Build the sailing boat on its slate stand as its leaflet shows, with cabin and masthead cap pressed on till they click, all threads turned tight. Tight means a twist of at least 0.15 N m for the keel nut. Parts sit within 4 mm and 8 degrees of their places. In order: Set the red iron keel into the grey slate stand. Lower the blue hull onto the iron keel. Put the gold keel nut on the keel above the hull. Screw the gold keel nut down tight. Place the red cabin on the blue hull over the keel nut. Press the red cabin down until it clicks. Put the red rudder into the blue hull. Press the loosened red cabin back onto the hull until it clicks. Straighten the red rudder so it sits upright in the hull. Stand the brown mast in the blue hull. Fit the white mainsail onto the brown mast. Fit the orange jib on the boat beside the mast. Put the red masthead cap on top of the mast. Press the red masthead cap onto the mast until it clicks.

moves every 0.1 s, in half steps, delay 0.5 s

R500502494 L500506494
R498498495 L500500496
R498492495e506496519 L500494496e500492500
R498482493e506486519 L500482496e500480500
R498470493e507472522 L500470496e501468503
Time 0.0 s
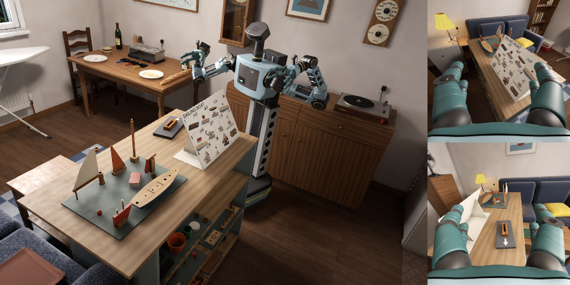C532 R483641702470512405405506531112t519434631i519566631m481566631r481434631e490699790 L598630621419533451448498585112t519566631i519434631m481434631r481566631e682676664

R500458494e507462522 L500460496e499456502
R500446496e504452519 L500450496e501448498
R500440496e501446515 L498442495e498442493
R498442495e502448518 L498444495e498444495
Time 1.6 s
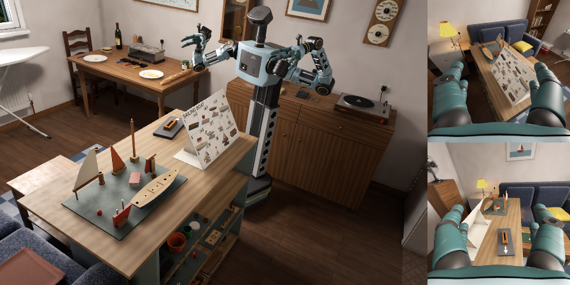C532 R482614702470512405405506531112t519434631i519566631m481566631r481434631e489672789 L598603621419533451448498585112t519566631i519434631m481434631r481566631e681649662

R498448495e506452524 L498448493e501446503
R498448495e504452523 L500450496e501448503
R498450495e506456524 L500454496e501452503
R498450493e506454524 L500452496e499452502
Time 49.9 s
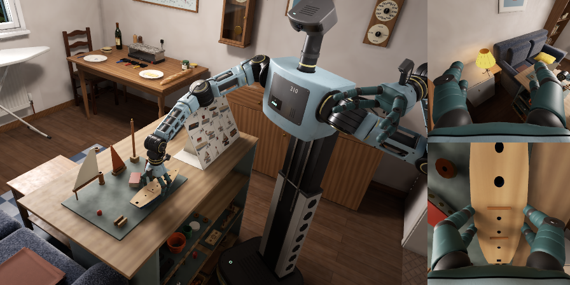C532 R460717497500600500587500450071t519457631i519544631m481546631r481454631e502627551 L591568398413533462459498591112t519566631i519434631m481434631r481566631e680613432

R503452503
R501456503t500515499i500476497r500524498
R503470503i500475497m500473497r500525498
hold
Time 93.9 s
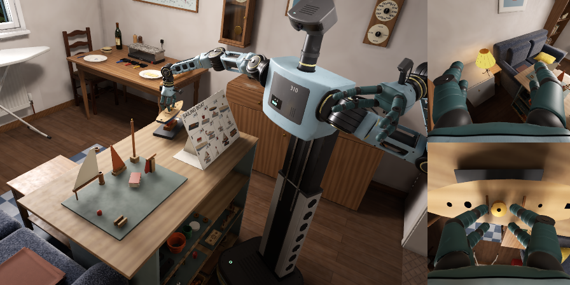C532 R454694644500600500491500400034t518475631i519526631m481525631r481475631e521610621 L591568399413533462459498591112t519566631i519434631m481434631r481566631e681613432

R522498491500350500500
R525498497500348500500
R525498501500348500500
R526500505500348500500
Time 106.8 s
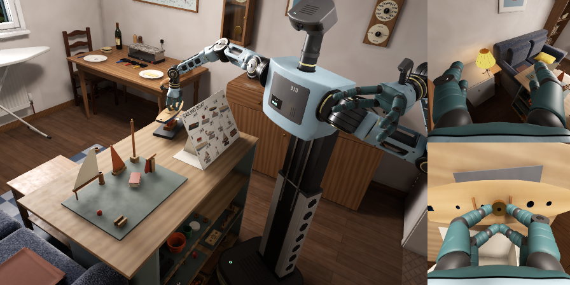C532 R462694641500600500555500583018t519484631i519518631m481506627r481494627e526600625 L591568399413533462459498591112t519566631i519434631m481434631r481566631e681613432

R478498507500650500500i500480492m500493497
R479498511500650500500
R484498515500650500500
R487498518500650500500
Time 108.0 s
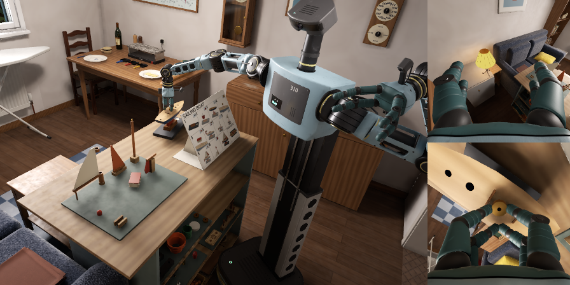C532 R453694644500600500502500400019t518484631i519519631m481506627r481494627e521613620 L591568399413533462459498591112t519566631i519434631m481434631r481566631e681613432

R522498504500628500500t500511496i499481492m500495498r500505498
R516498502500590500500i499481492r500506498
Ri499482493m500496498r500505498
R504498500t500510496i499483493r500504498
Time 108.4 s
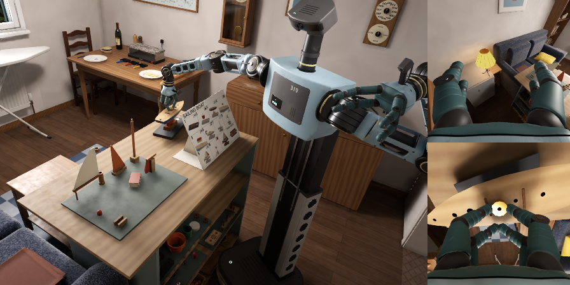C532 R455694647500600500427500432019t519484631i519519631m481506627r481494627e522612621 L591568399413533462459498591112t519566631i519434631m481434631r481566631e681613432

Ri499484494m500497499r500503499
R503498499500502500500t500510497i499484494
Ri499483493r500504498
Rt501511496i499482493m500496498
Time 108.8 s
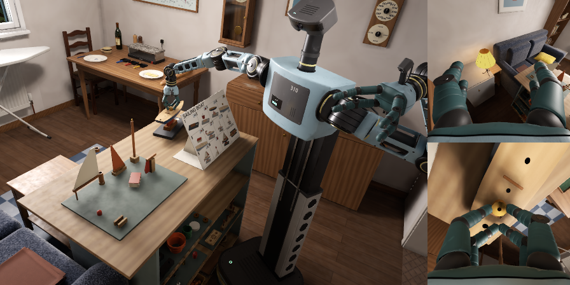C532 R458694648500600500400500491019t518484631i519519631m481506627r481494627e523609623 L591568399413533462459498591112t519566631i519434631m481434631r481566631e681613432

Ri499483493
Rt500505498i499491497m500498499r500502499
Rt499500500i500500501m500500501r500499500
Rt499498500i500502500m500502500r500498500
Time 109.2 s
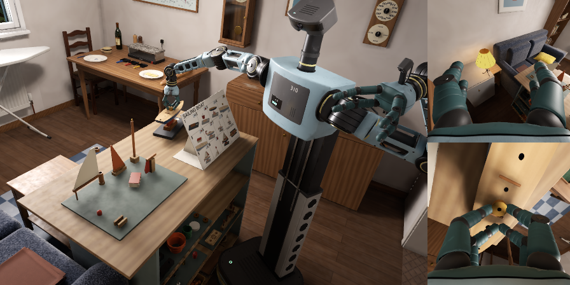C532 R458694648500600500400500495019t518483631i519519631m481507628r481493628e523609623 L591568399413533462459498591112t519566631i519434631m481434631r481566631e681613432

Rt500496500i500504499m500504500r500496500
Rt500492500i500508499m500512501r500488502
Ri500506500m500514503r500487503
Rt500496500i500502500m500512503r500488503
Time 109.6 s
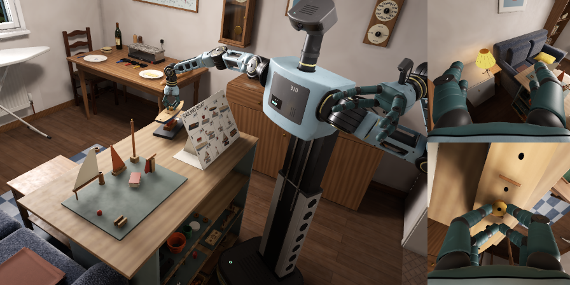C532 R458694648500600500400500495022t518482631i519520632m481507628r481492628e523609623 L591568399413533462459498591112t519566631i519434631m481434631r481566631e681613432

Rm500508502r500492502
R498498499500484500500
R494496498500456500500m500503500r500497500
R489496496500418500500
R484498492500386500500
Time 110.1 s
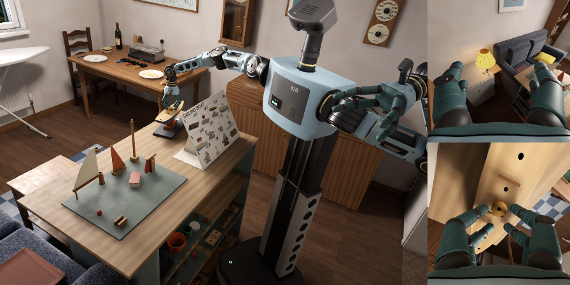C532 R458694648500600500400500495036t518474631i519526631m481520630r481480630e523609623 L591568399413533462459498591112t519566631i519434631m481434631r481566631e681613432

R482498487500362500500
R483498483500352500500
R488498481500348500500
R491498478499348502500
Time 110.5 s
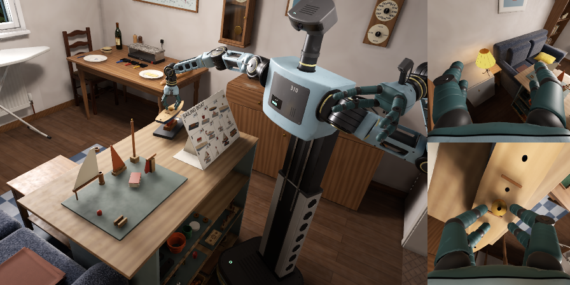C532 R457694648500600500403500476035t518474631i519526631m481524631r481476631e523610622 L591568399413533462459498591112t519566631i519434631m481434631r481566631e681613432

R497500475499346502500
R503500475500346500500
R509498476502346501500
R512498479500346500500
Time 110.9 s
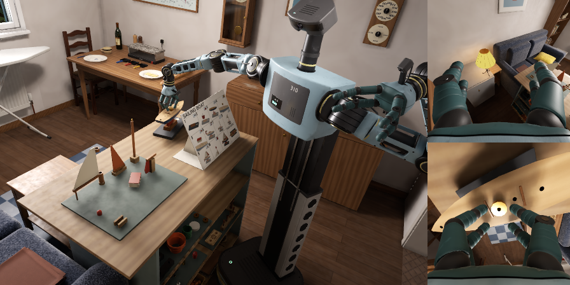C532 R454694646501600500440500420035t518474631i519525631m481525631r481475631e521612621 L591568399413533462459498591112t519566631i519434631m481434631r481566631e681613432

R518498481500348500500
R521498484500348500500
R523498490500348500500
R524498492500346500500
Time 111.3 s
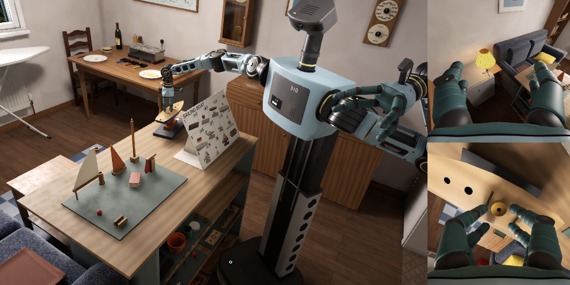C532 R454694642500600500533500406035t518474631i519525631m481525631r481475631e522611621 L591568399413533462459498591112t519566631i519434631m481434631r481566631e681613432

R526498499500346500500
R526498504500346500500
R524498509500346500500
R521500512500348500500
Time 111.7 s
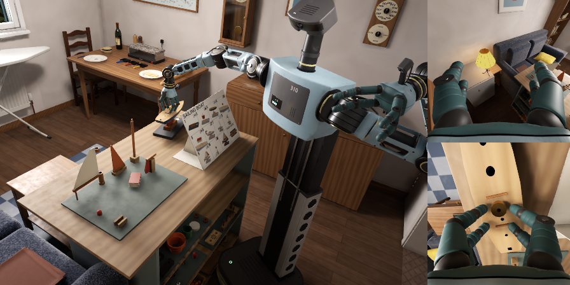C532 R457694639500600501593500464035t518474631i519525631m481525631r481475631e524606624 L591568399413533462459498591112t519566631i519434631m481434631r481566631e681613432

R517500517500352500500
R513500518501360498500
R509500516500388500500
R505500510500430500500
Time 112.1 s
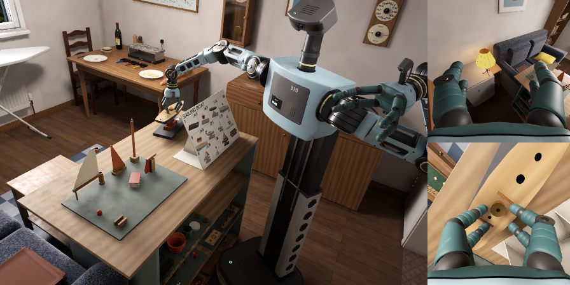C532 R460694640500600500588500548035t518474631i519525631m481525631r481475631e526601625 L591568399413533462459498591112t519566631i519434631m481434631r481566631e681613432

hold
hold
hold
hold
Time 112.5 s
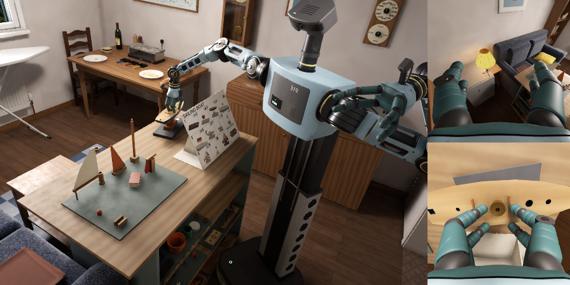C532 R463694642500600500528500596035t518474631i519525631m481525631r481475631e526600625 L591568399413533462459498591112t519566631i519434631m481434631r481566631e681613432

R501498498
R501498496501500498500t500506500i500494500m500495500r500505500
Rt500503499i500496499m500497499r500503499
Rt500510497i500485496m500485496r500515496
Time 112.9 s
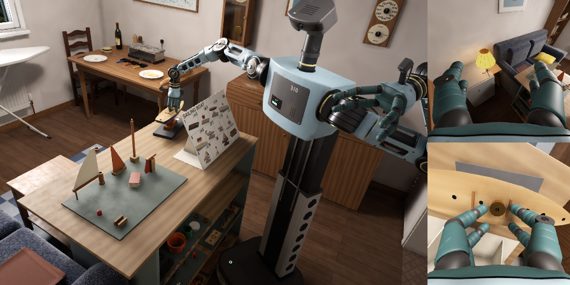C532 R463694643500600500514500599035t518474631i519525631m481525631r481475631e526600625 L591568399413533462459498591112t519566631i519434631m481434631r481566631e681613432

Rt500505500i500495500m500496500r500504500
Rm500498501r500502501
Rt500497501i500503501m500500502r500500502
Rt500507498i500487496m500490497r500510497
Rt501516493i500474488m500477489r500523489
R501500498500504500500t501522490i500467482m500471483r500529483
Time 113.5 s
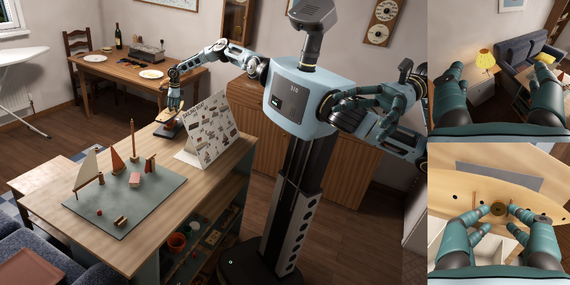C532 R463694643500600500514500599021t518481630i519518630m481517629r481483629e526600625 L591568399413533462459498591112t519566631i519434631m481434631r481566631e681613432

R500498494500530500500m500479487r500521487
R500498489500562500500t500522490i500467482m500480488r500520488
R496498483500602500500
R491498479502630501500
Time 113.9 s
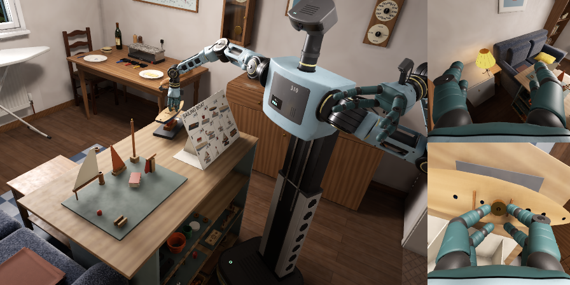C532 R463694643500600500514500599020t518482631i519517631m481512629r481488629e526600625 L591568399413533462459498591112t519566631i519434631m481434631r481566631e681613432

R486498480502648501500
R480498484499656502500
R476498489499658502500
R474498495499658502500
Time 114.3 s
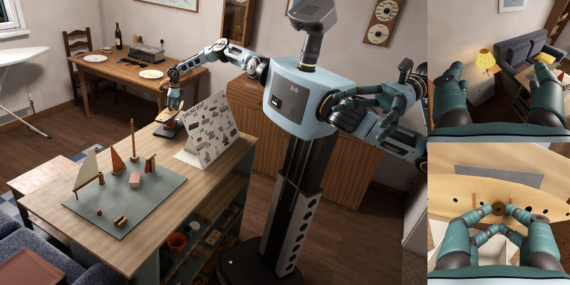C532 R463694642501600500533500594018t519483630i519517630m481505626r481495626e526600625 L591568399413533462459498591112t519566631i519434631m481434631r481566631e681613432

R475498499500656500500
R477498504500656500500
R479498511500658500500
R481498516502658501500
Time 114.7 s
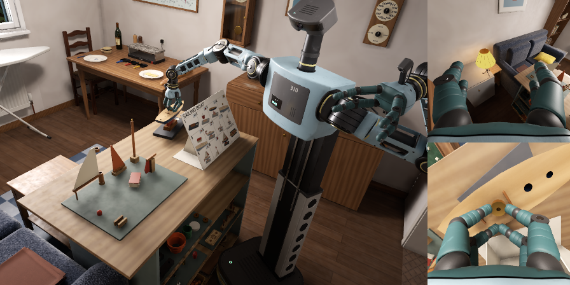C532 R460694639500600500591499540018t519483630i519517630m481505626r481495626e525603625 L591568399413533462459498591112t519566631i519434631m481434631r481566631e681613432

R484498520502658501500
R492498522502656501500
R498498523500648500500
R502498522500634500500
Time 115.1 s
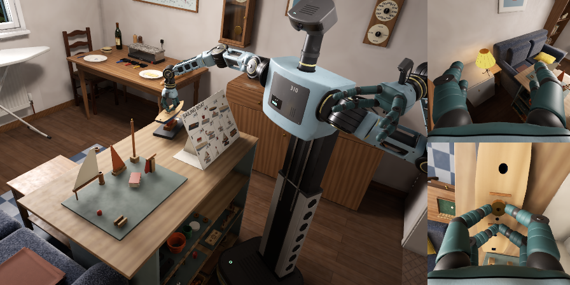C532 R456694639501600499589499455018t519483630i519517630m481505626r481495626e523609623 L591568399413533462459498591112t519566631i519434631m481434631r481566631e681613432

R505498515500594500500
Ri501467481
hold
hold
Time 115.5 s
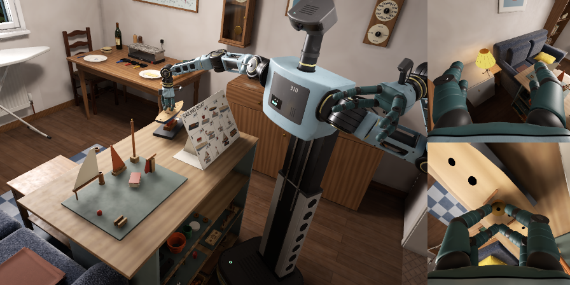C532 R453694642500600500521499402018t519483630i519517630m481505626r481495626e521613621 L591568399413533462459498591112t519566631i519434631m481434631r481566631e681613432

hold
hold
Rt500511496i501482493m500489495r500511495
Rt500499500i500499500m500499500r500499500
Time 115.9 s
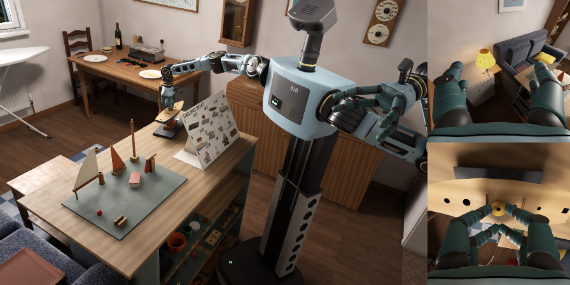C532 R454694645500600499471499404018t518483630i519517630m481505626r481495626e521614620 L591568399413533462459498591112t519566631i519434631m481434631r481566631e681613432

Rt500498500i500502500m500502500r500498500
Rt500496500i500504500m500504500r500496500
Rt500494500i500506499m500511501r500490501
Rt500493501i500506500m500513503r500487503
Rt500497500i500504500m500513503r500487503
Rm500509503
R501498496502488501500t500501500r500494501
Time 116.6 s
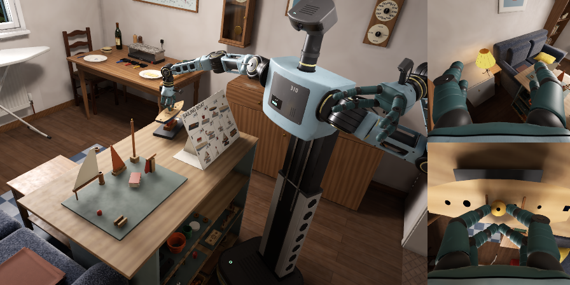C532 R454694645500600499471499404024t518480630i519520631m481508627r481492627e521613620 L591568399413533462459498591112t519566631i519434631m481434631r481566631e681613432

R500496494501462503500m500503501r500497501
R500494489500432504500m500502500r500498501
R502496484500402506500
R505496481500384506500
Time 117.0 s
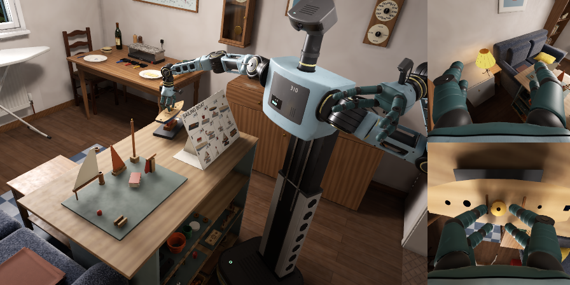C532 R454694645500600499471499404034t518475631i519525631m481521630r481479630e521613620 L591568399413533462459498591112t519566631i519434631m481434631r481566631e681613432

R510498480498374506500m500501500
R512496481498370506500
R515498484496368505500
R516496487496368505500
